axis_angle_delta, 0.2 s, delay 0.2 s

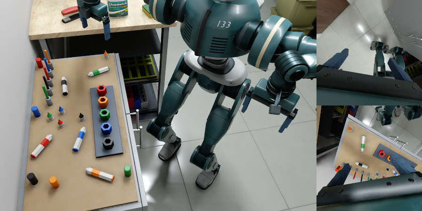R 301 -375 272, 0 0 -100, 0 100 0, 110. L 298 320 277, 0 0 -100, 0 -100 0, 110. Base. Camera 915 352 939, -53 -36 -77, -60 80 4

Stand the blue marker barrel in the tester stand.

right position: 0.0 0.0 0.0
left position: 0.0 0.0 0.0; rotation: 0.49 0.83 -0.25 0.1
base: -0.2 -2.3 3.2
